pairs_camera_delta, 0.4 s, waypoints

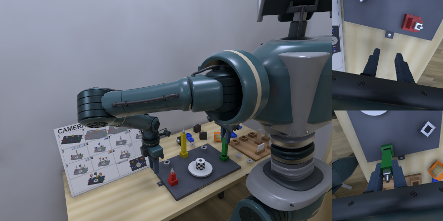R 282 139 958, 6 91 41, -49 -33 81, 19. L -50 241 851, 6 91 40, 48 33 -82, 32. Base. Camera 662, -6 -91 -40

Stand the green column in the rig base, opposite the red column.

R: position x=+1 y=+9 z=+5 rotation rx=-0.5 ry=-0.1 rz=+0.2 grip=-19 | L: position x=+0 y=+0 z=+0 | base forward=+0 left=+0 turn_left=+0.0
